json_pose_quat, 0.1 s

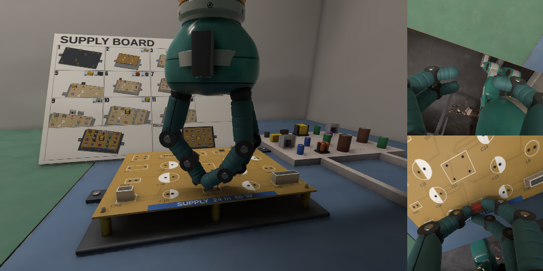R 371 -61 55, 1 0 -100, -39 -92 -1, 3, tips 0 -12 145, 12 16 146, -12 1 143. L 272 326 202, 0 1 -100, 28 -96 -1, 43, tips 0 31 130, 12 -29 130, -12 -29 131. Base. Head -11 15. Camera 186 -18 150, 95 -19 -26, -19 -98 0
{"right": {"position": [0.371, -0.061, 0.055], "rotation": [0.003, -0.980, 0.197, -0.003], "gripper": 0.003, "thumb": [0.000, -0.012, 0.145], "index": [0.012, 0.016, 0.146], "middle": [-0.012, 0.001, 0.143]}, "left": {"position": [0.272, 0.326, 0.202], "rotation": [0.003, -0.990, -0.139, 0.000], "gripper": 0.043, "thumb": [0.000, 0.031, 0.130], "index": [0.012, -0.029, 0.130], "middle": [-0.012, -0.029, 0.131]}, "base": [0.000, 0.000, 0.000], "head": [-0.196, 0.264]}

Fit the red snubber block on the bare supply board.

{"right": {"position": [0.371, -0.061, 0.051], "rotation": [0.002, -0.980, 0.197, -0.003], "gripper": 0.000, "thumb": [0.000, -0.005, 0.142], "index": [0.012, 0.006, 0.143]}, "head": [-0.199, 0.265]}
